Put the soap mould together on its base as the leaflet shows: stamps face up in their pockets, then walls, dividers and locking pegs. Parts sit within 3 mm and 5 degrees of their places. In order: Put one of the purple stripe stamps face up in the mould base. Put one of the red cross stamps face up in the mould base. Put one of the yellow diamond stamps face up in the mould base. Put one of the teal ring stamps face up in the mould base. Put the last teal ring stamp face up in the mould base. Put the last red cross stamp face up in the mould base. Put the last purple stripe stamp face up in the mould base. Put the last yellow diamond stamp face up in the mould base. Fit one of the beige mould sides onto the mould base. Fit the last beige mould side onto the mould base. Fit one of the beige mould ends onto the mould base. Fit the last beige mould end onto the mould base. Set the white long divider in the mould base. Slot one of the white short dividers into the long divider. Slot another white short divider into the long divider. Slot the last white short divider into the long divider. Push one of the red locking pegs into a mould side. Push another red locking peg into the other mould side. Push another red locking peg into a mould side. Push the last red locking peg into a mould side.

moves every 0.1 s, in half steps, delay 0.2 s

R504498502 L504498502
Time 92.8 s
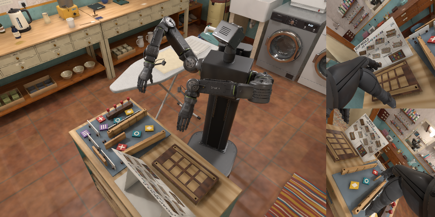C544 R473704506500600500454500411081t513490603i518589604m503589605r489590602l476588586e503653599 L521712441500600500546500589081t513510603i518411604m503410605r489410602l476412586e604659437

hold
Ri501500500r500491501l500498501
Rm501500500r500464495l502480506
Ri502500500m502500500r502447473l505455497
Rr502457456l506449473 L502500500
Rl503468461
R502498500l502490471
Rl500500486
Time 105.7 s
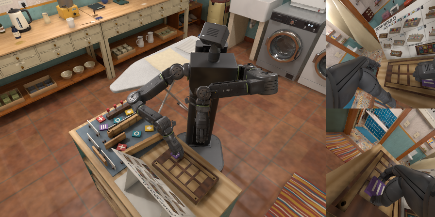C544 R514763428500600500569500427041t513512604i520565605m505565605r492536547l482535543e454729503 L539712423500600500508500600081t513510603i518411604m503410605r489410602l476412586e617659452

hold
R502500502
hold
hold
hold
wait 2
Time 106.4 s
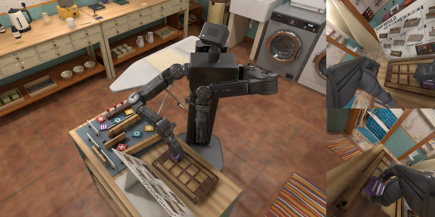C544 R514765428500600500569500428041t513512604i520565605m505565605r492536547l482535543e454730503 L539712423500600500508500600081t513510603i518411604m503410605r489410602l476412586e617659452

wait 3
R500504504500498498500
R500510506498498496500
R498514506
R500512504
R500512502
R502512502
hold
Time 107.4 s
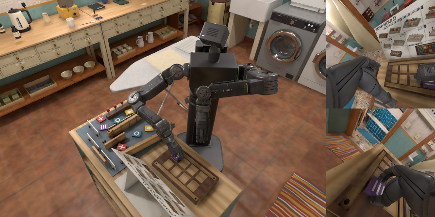C544 R514767428502600499570498428041t513512604i520565605m505565605r492536547l482535543e454730505 L539712423500600500508500600081t513510603i518411604m503410605r489410602l476412586e617659452

R502504502
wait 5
R502500502500498500500
hold
hold
R502500502500500500500
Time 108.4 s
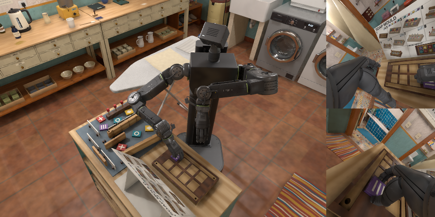C544 R514768428502600499570498429041t513512604i520565605m505565605r492536547l482535543e454730505 L539712423500600500508500600081t513510603i518411604m503410605r489410602l476412586e617659452

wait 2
Rt501518497i500491499m499491498
R500498502t500506500i500497500m500497500
Rt500499500i500501500m500501500
R500492502t500499500
R500460502500506500500t500499500i500502500m500502500
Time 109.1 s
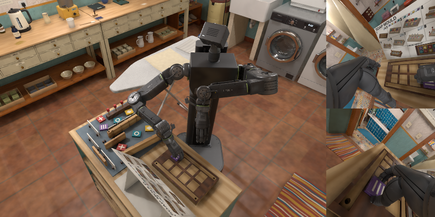C544 R514768428502600500570499429043t513510605i520566606m505566606r492536547l482535543e454730505 L539712423500600500508500600081t513510603i518411604m503410605r489410602l476412586e617659452

R498422504500512500500i500501500m500501500
R489388511500522500500t500496500i500504500m500504500
R475372520500530500500t500494500i500506500m500506500r500500503l500500502
R452376535500534500500t500496500r500499503l500499502
R427392549500538500500r500498506l500498505
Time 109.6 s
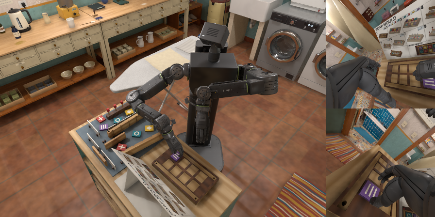C544 R512754429502600499563498422052t513506605i520570606m505570606r492536547l482535543e452725505 L539712423500600500508500600081t513510603i518411604m503410605r489410602l476412586e617659452

R406418560500538500500r500500504l500499503
R391442571500538500500r500500503
R383466576502538502500r500500502l501500501
R381482578502538502500r500499502l501500501e489270637
R381490578502538502500l500500501e522276621
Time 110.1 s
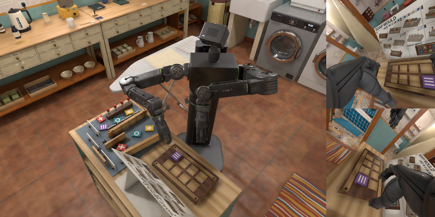C544 R494738441502600498540498409056t513505605i520573606m505573606r492534553l482533547e441701524 L538712423500600500508500600081t513510603i518411604m503410605r489410602l476412586e617659452

R377492578502538500500r500500501l500500501e544312611
R373494581500540500500l500500501
R371496581500540500500l500500501
R371498581500540502500l500500501
R373498581502540502500
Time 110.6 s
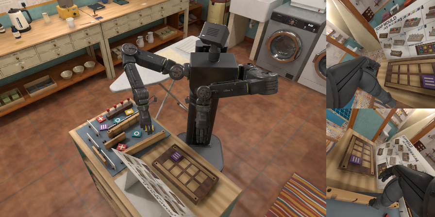C544 R469737456501600499516498401056t513505605i520573606m505573606r492534555l482533549e448665547 L539712423500600500508500600081t513510603i518411604m503410605r489410602l476412586e617659452

R373498581502540502500
R375498580502538502500
R375498580502538502500
R375498580502538502500
R375498580502538502500
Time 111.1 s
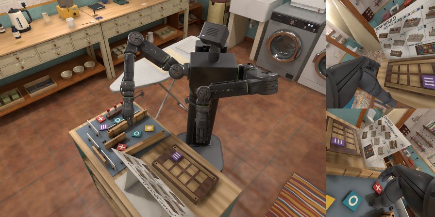C544 R444737472501600499489499401056t513505605i520573606m505573606r492534555l482533550e457658561 L539712423500600500508500600081t513510603i518411604m503410605r489410602l476412586e617659452

R375498580502538500500
R377500580502538500500
R377500578502538502500
R377504578502538502500
R377510578502538502500
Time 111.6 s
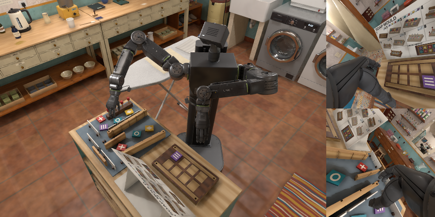C544 R419737488501600499463499407056t513505605i520573606m505573606r492534555l482533550e460662569 L539712423500600500508500600081t513510603i518411604m503410605r489410602l476412586e617659452

R381526576502538502500
R387544572502538502500
R404568561502536502500
R425584547502534500500
R452590529502530502500
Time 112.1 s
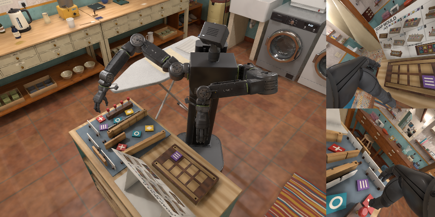C544 R395743503500600499440499420056t513505605i520573606m505573606r492534555l482533550e457669570 L539712423500600500508500600081t513510603i518411604m503410605r489410602l476412586e617659452

R471586518502526502500
R489572509502518502500
R496556502502512500500
R500534500
hold
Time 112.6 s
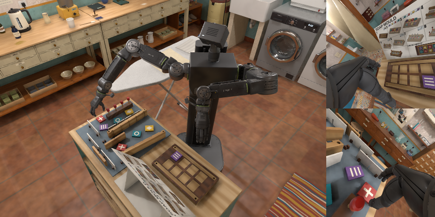C544 R388759507500600500427500431056t513505605i520573606m505573606r492534555l482533550e452672563 L539712423500600500508500600081t513510603i518411604m503410605r489410602l476412586e617659452

hold
hold
hold
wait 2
R502512500
R502526498
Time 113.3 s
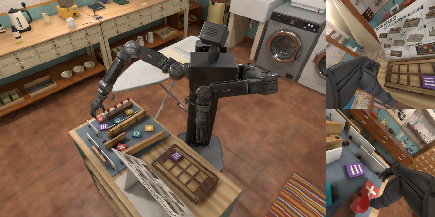C544 R388761507500600500426500432056t513505605i520573606m505573606r492534555l482533550e451672561 L539712423500600500508500600081t513510603i518411604m503410605r489410602l476412586e617659452

R502542498
R502548500
R502544500
R502536502500500502500
R502522502
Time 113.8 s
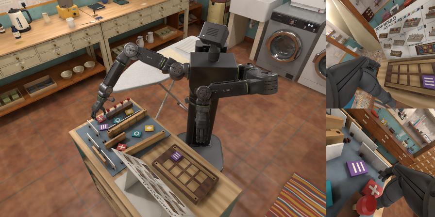C544 R388768507500600500426500432056t513505605i520573606m505573606r492534555l482533550e448676559 L539712423500600500508500600081t513510603i518411604m503410605r489410602l476412586e617659452

R502512502
hold
Rt500502500i500498500m500497500
Rt500504500i500496500m500495500
Rt500504500m500495500
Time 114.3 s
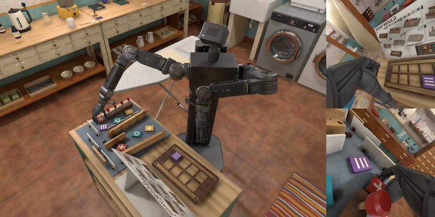C544 R388772507500600500426500432056t513505605i520573606m505573606r492534555l482533550e448678557 L539712423500600500508500600081t513510603i518411604m503410605r489410602l476412586e617659452

Rt500504500i500496500m500495500
Rt500504500i500496500m500494500
Rt500504500i500495500m500494500
Rt500499500i500495500m500499500
Ri500495500
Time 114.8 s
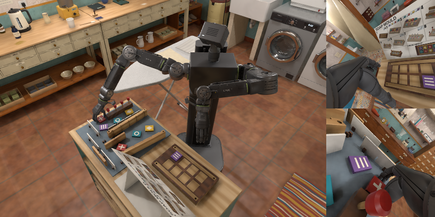C544 R388772507500600500426500432045t513509605i520567606m505566606r492534555l482533550e448678557 L539712423500600500508500600081t513510603i518411604m503410605r489410602l476412586e617659452

Rt500505500i500498500m500496499
Rt501516498i499495499m500492498r500500498l501500499
Rt501524496i499491498m500489497l501500498
Rt502525495i499490497m499489496r500500497
Rt501525495i499488497m499487496l500500498
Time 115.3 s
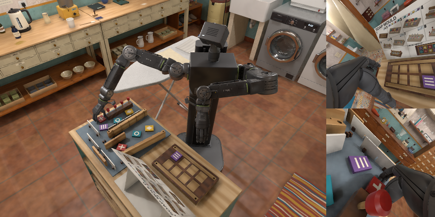C544 R388772507500600500426500432042t513510605i520564606m506564606r492534554l482533549e448678557 L539712423500600500508500600081t513510603i518411604m503410605r489410602l476412586e617659452

Ri499488498r500500498l500500498
Rr500500498
Rr500500498l500500498
hold
Rr500500498l500501498
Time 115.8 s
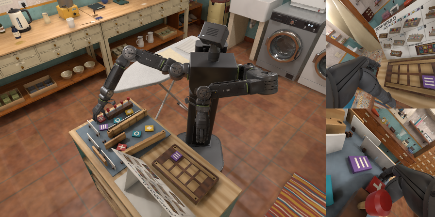C544 R388772507500600500426500432041t513511605i520564605m505564605r492534551l482533546e448678557 L539712423500600500508500600081t513510603i518411604m503410605r489410602l476412586e617659452

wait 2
R504472502r499501499l500501499
R504444502
R508410499500492500500e524466534
R516388493500484500500
R533376482498476500500r500501499
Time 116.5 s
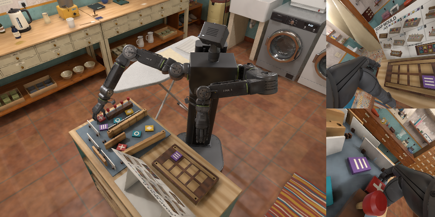C544 R388767507500600500426500432041t513511605i520564605m505564605r491535548l482535543e449674559 L539712423500600500508500600081t513510603i518411604m503410605r489410602l476412586e617659452

R552378468498470500500
R577396453498468498500
R598418439500466498500
R613446428500466498500
R621468422500466500500
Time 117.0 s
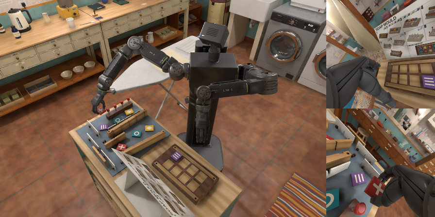C544 R396745501499600500439499421041t512511605i520564605m505564605r491535547l482535543e457666568 L539712423500600500508500600081t513510603i518411604m503410605r489410602l476412586e617660452

R625484420500466500500e504460474
R627494419500466498500e499462462
R629498419500466498500
R631500419498466498500
R631500419498466498500
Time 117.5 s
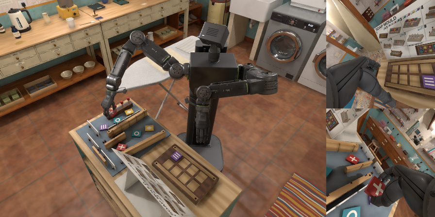C544 R421740484499600501460500408041t512511605i520564605m505564605r491536547l482535543e458657562 L539712423500600500508500600081t513510603i518411604m503410605r489410602l476412586e617660452

R631500417498464498500
R631500417498464498500
R631500419498466498500
R631500419498466498500
R631500419498466498500
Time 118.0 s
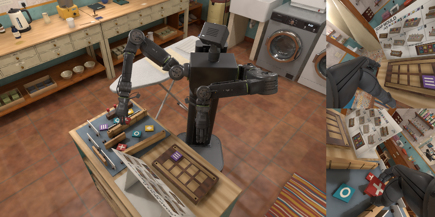C544 R444740469499600500481500402041t512511605i520564605m505564605r491536547l482535543e456652550 L539712423500600500508500600081t513510603i518411604m503410605r489410602l476412586e617659452

R629498419498466498500
R629498417498466498500
R629498417498466498500
R629500419498466498500e440670418
R610498431498472498500e453750425
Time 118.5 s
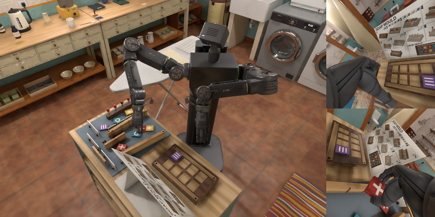C544 R468740452499600501504501400041t512511605i520564605m505564605r491536547l482535543e447665537 L539712423500600500508500600081t513510603i518411604m503410605r489410602l476412586e617659452

R586496444498478498500e485800427
R569496455498482498500e519762423
R575496455498482498500e540684405
R596498443500476500500e548612383
R615496428500470502500e549562366
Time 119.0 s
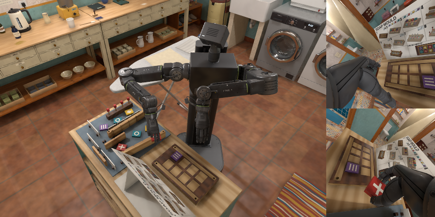C544 R487740439500600500522500402041t512511605i520564605m505564605r491536547l482535543e443712522 L538712423500600500508500600081t513510603i518411604m503410605r489410602l476412586e617659452

R625496422498466502500e555530360
R629498419498466502500e555506366
R627502421498466500500e558490376
R625514423498466500500e561482386
R619532426498466500500e565490399
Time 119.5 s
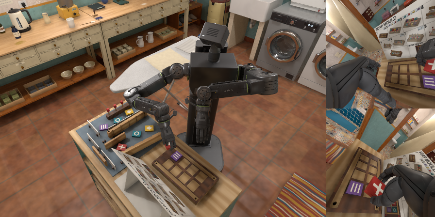C544 R509740424500600501541501409041t512511605i520564605m505564605r491536547l482535543e454720495 L539712422500600500508500600081t513510603i518411604m503410605r489410602l476412586e617659452

R608554431498466500500
R588576444498468498500
R565590460498472498500
R540592475498476498500t503525495r500501499
R523584486498482498500
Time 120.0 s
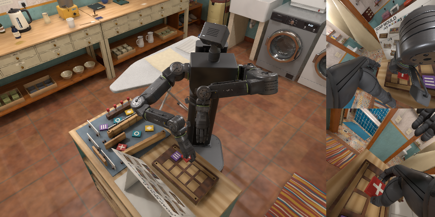C544 R531749409499600501561501421041t512511605i520564605m505564605r491536547l482535543e466721479 L539712423500600500508500600081t513510603i518411604m503410605r489410602l476412586e617659452

R510568495498488498500
R504550500498492500500
hold
R502512502
hold
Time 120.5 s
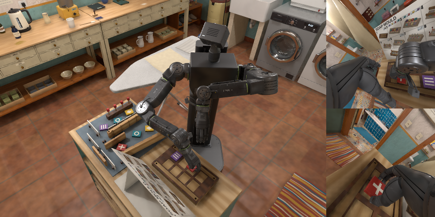C544 R535764407500600500570500428041t514510605i520564605m505563605r492536547l482535543e470727479 L539712423500600500508500600081t513510603i518411604m503410605r489410602l476412586e617659452

hold
hold
hold
Rt501525495m500488497
hold
hold
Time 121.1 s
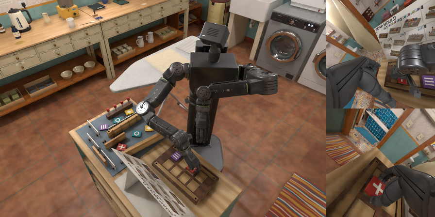C544 R535765407500600500570500428041t514510605i520564605m505563605r492536547l482535543e470727479 L539712423500600500508500600081t513510603i518411604m503410605r489410602l476412586e617659452

R504504500502498500500
R504510498502496502500
R504514498
R504514500502498502500
R504512502
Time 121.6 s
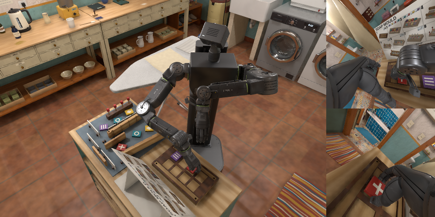C544 R535766406499600501571501429041t513510605i520564605m505563605r492536547l482535543e470727478 L539712423500600500508500600081t513510603i518411604m503410605r489410602l476412586e617659452

R502510504
hold
hold
R502500502
hold
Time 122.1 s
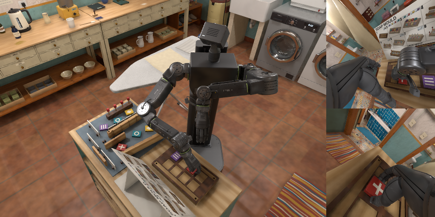C544 R535768406499600501571502430041t513510605i520564605m505563605r492536547l482535543e471728479 L539712423500600500508500600081t513510603i518411604m503410605r489410602l476412586e617659452

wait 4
Rt500525495
hold
hold
Rt501513498i499494499m500494498
Rt501500500i500501500m500499500
Rt501499500m500501500
Rt500499500i500502500m500502500
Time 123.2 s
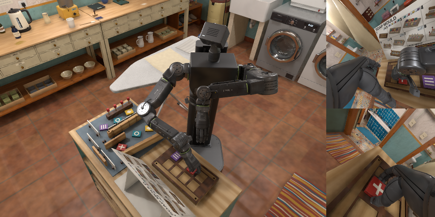C544 R535768406499600501571502430041t512510604i520564605m505564605r492536547l482535543e471728479 L539712423500600500508500600081t513510603i518411604m503410605r489410602l476412586e617659452

Rt500499500i500502500m500503500
Rt500498500i500503500m500503500
Rt500497500i500505500m500507500r500499503l500500501
Rt500499500m500507500l500498505
Rt500501500m500506500r500498506l500499503
